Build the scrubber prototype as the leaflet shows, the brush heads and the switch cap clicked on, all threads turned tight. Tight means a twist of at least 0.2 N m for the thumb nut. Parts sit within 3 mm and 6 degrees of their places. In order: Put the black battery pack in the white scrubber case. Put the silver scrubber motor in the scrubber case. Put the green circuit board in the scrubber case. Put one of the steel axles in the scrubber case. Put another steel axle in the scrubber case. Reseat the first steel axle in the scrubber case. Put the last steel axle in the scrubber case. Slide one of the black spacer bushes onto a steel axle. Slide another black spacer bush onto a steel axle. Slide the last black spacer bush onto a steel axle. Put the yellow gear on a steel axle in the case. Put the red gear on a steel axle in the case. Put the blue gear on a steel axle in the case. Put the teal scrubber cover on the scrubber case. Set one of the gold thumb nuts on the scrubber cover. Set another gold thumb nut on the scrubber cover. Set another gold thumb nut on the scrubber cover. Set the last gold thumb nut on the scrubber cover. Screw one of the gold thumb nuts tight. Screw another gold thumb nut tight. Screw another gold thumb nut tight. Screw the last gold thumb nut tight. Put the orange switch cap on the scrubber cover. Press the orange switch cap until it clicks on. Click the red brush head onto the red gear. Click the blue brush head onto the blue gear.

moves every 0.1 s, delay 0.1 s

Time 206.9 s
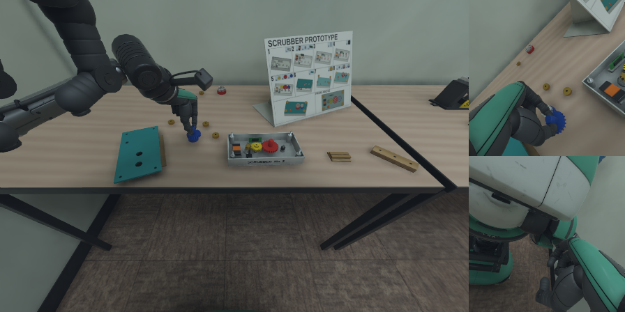C546 R474512268500600500458500409010t518529606i517565608m506543574r490540566l478539560e558493279 L474566345500600500485500401005t515470624i516444626m507455563r490457556l478458551e401536273 E500526

L569500499501499500500e552497527
L568501499500499500500e555497523
L568501499500498500500e558496519
L568500498501498500500e561495514
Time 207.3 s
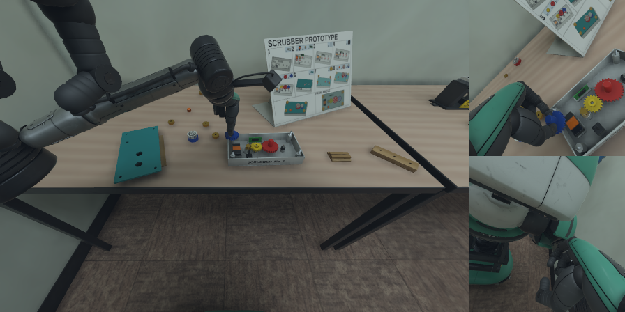C546 R474512268500600500458500409010t518529606i517565608m506543574r490540566l478539560e558493279 L503566344500600499487499401005t515470624i516444626m507455563r490457556l478458551e423535285 E500526

L567501498e562495508
L563502499501499500500e560495502
L556507499e553492498
L537513499501499499500e534492497
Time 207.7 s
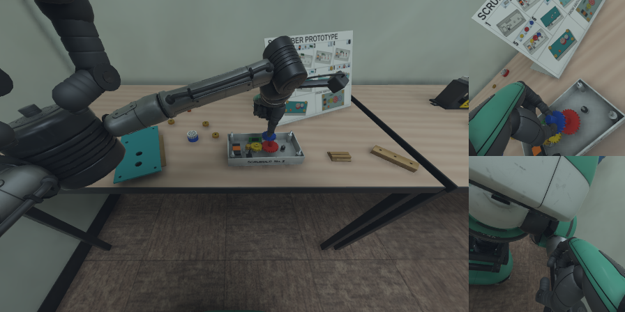C546 R474511268500600500458500409010t518529606i517565608m506543574r490540566l478539560e558493279 L531567344499600499489499401005t515470624i516444626m507455563r490457556l478458551e449533289 E500526

L517516500e514493498
L504513501e502495499
L500508500e500497501
L499504500e499498501
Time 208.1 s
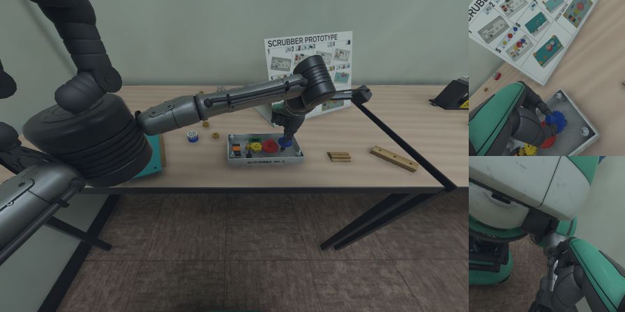C546 R474512268500600500458500409010t518529606i517565608m506543574r490540566l478539560e558493279 L542573343500600500490500401005t515470624i516444626m507455563r490457556l478458551e459530288 E500526

hold
hold
hold
hold
